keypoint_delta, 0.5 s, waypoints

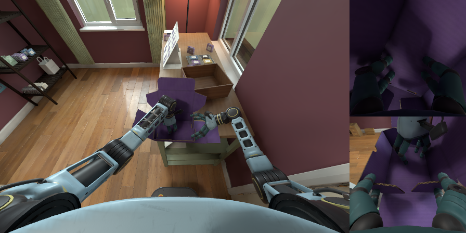R 112 590 351, -82 57 5, 6 0 100, 112, tips 19 -70 127, 19 67 129, -19 66 130, -19 -70 128. L -35 640 376, 0 100 0, 45 0 -89, 59, tips 18 37 131, 19 -38 131, -19 -36 131, -19 37 131. Base. Head 0 54. Camera 1477, 0 81 58, 100 0 0

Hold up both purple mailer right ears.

R502501503500498502500501493t500502502i500499501m500501501r500503502 L498509500503501494499501502t500500500i500499501m500499500r500501501 B500500500
